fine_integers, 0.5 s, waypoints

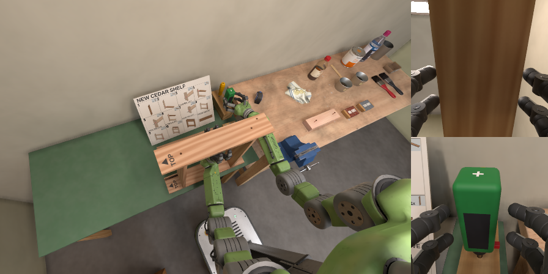R 757 -240 170, 94 5 -34, 6 -100 0, 63, tips 18 -40 147, 18 40 147, -18 40 146, -18 -40 147. L 475 45 405, 1 0 100, 100 -6 -1, 94, tips 19 55 146, 18 -55 146, -18 -55 146, -18 55 146. Base. Camera 273 283 1035, 34 -29 -90, -45 -89 11
75744,-23959,17037,-25417,-735,-17896,6325,1836,-3952,14699,1842,3973,14674,-1842,3973,14647,-1842,-3975,14669,47497,4487,40519,-53,37,-16280,9436,1878,5510,14627,1842,-5527,14639,-1842,-5534,14618,-1842,5540,14636,0,0,0

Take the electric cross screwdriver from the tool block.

76792,-23879,16620,-25426,-723,-17897,5983,1836,-3652,14699,1842,3673,14674,-1842,3673,14647,-1842,-3675,14669,47346,4499,40575,-37,32,-16281,9473,1876,5577,14625,1842,-5583,14634,-1842,-5603,14609,-1842,5591,14637,-1,2,-2
